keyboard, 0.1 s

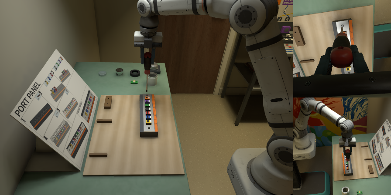R 17 440 842, 1 100 0, 100 -1 -2, 31. Base. Camera 674, 2 60 80, 100 -3 0

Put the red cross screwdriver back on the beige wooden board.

> a3 r3 s1 q8 x5
